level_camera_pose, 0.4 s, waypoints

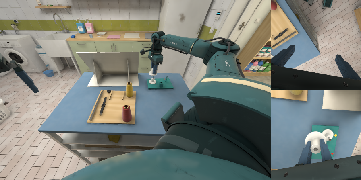R 124 352 592, -1 100 0, -30 0 95, 22. L -348 191 179, 0 100 0, -72 0 -69, 110. Base. Head -44 42. Camera 509, 0 67 74, 100 0 0
R531588398499600500470500595022 L413548295500600500428500431110 B500500500 E500500

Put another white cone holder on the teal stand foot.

R566593411499600501494499600000
